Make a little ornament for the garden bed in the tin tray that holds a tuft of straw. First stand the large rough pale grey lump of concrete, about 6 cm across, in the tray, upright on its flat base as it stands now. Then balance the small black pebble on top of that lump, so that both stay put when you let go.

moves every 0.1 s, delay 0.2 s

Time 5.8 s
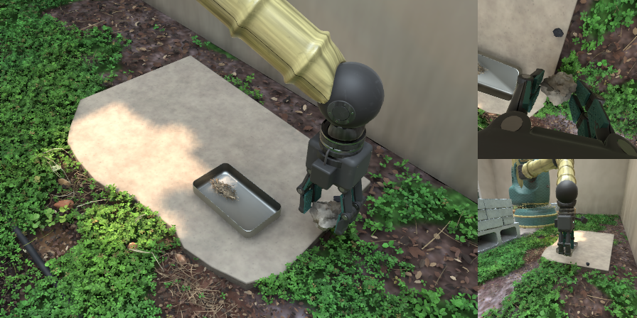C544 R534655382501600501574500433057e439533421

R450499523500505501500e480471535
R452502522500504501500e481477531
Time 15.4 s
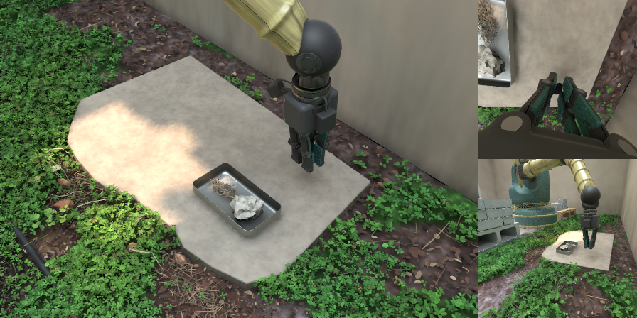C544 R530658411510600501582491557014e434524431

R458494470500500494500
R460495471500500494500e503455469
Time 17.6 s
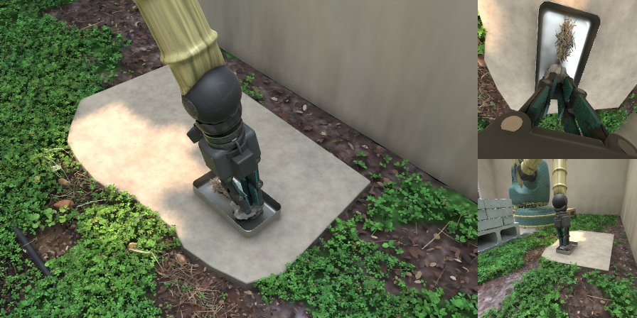C544 R505663393523597502580480557014e438500410

hold
hold
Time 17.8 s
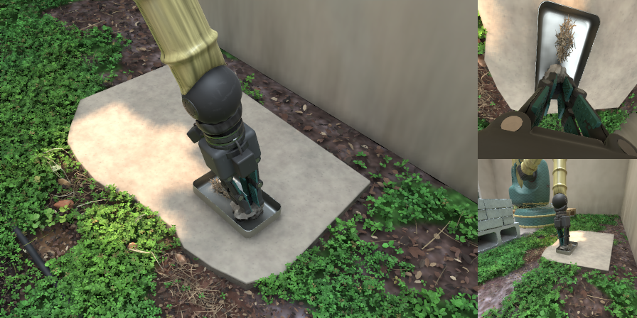C544 R505663393522597502580480557014e438500410

hold
hold
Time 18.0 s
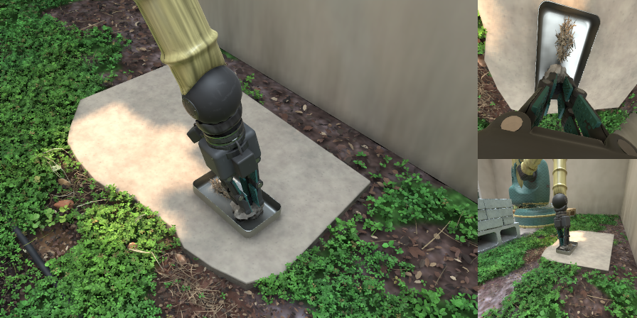C544 R505663393522597502580480557014e438500410

hold
hold
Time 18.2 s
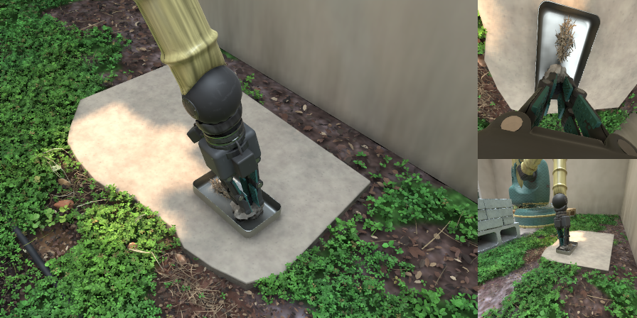C544 R505663393522597502580480557014e438500410

R500499501500500500520
hold
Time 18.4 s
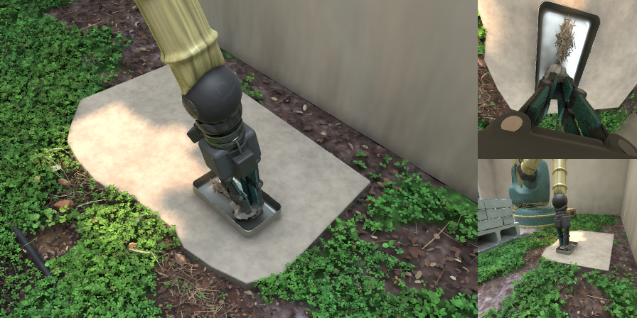C544 R505663393522597502580480557014e438500410

hold
hold
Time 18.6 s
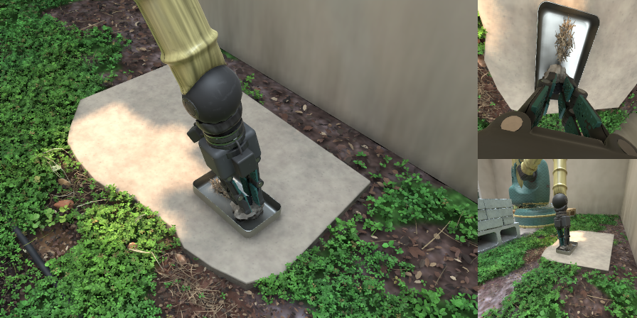C544 R505662393522597502580480557033e437500411

R498495499
R497487499
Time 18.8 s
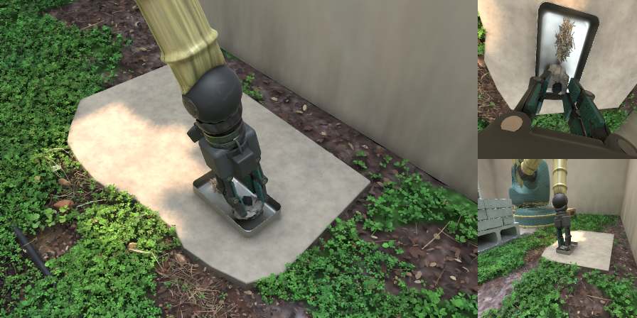C544 R505662393522597502580480557034e437500411

R495476500
R493468500
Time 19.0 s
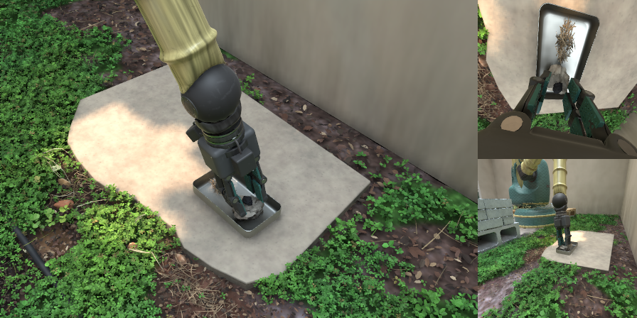C544 R504660393522597502580480557034e437498411

R491462499
R491461498e484466505
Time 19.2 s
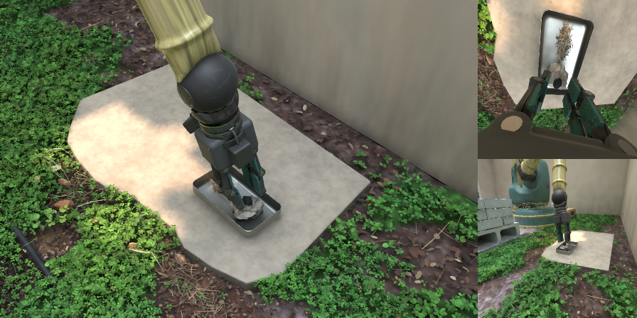C544 R503654393523597502580480557034e434492411

R492464500
R494472499
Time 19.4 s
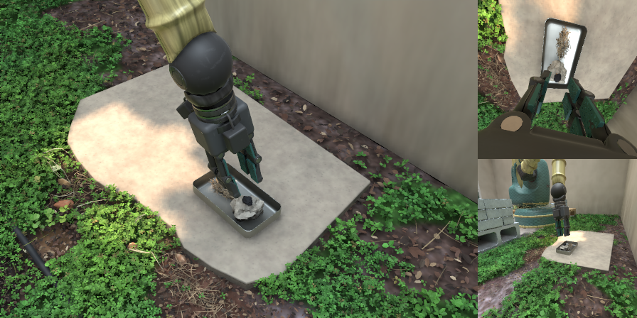C544 R501645393523597502580480557034e431484412

R496482500
hold
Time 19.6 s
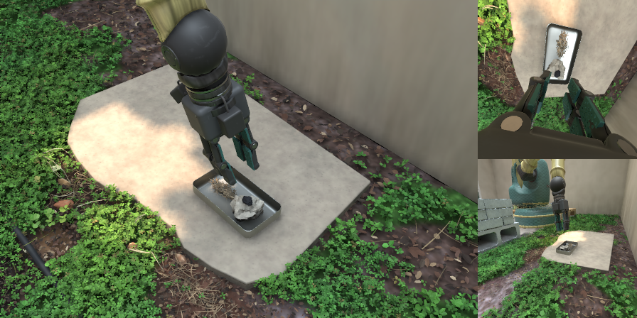C544 R500639393523597502580480557034e428479413

hold
R500500500
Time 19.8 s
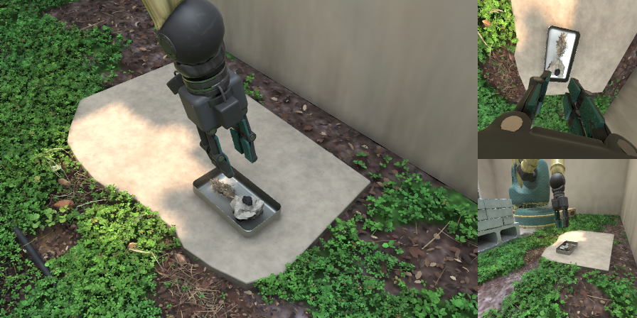C544 R499637392523597502580480557034e427478414

hold
hold
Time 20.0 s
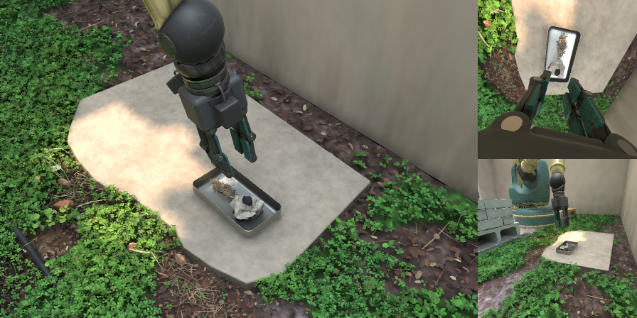C544 R499637392522597502580480557034e427478414

hold
hold
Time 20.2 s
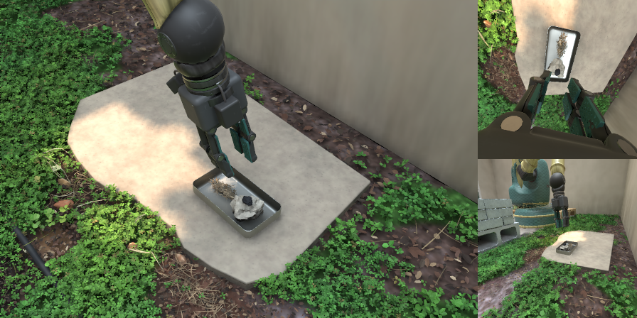C544 R499637392522597502580480557034e427478414

hold
hold
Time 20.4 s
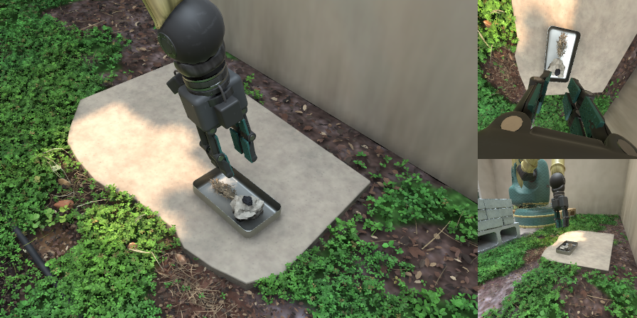C544 R499637392522597502580480557034e427478414

hold
hold
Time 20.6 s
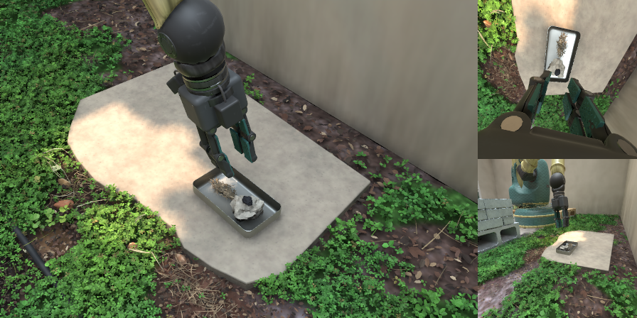C544 R499637392522597502580480557034e427478414

hold
hold
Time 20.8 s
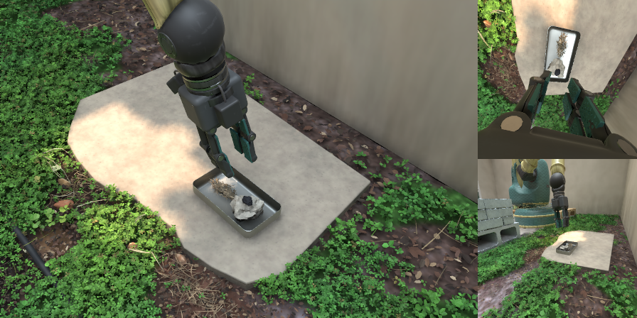C544 R499637392522597502580480557034e427478414

hold
hold
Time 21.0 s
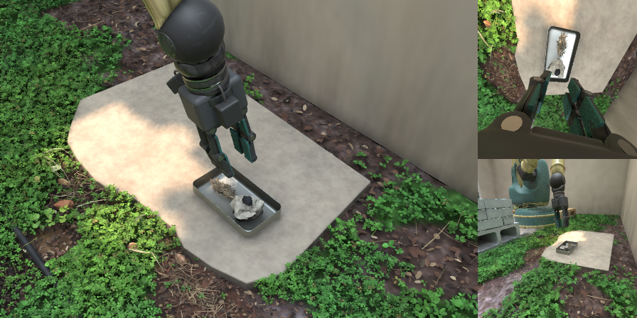C544 R499637392522597502580480557034e427478414

hold
hold
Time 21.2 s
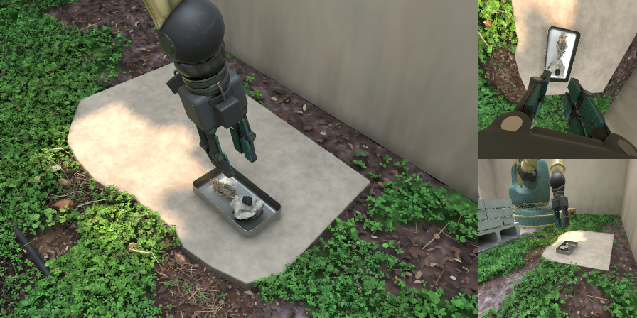C544 R499637392522597502580480557034e427478414

done
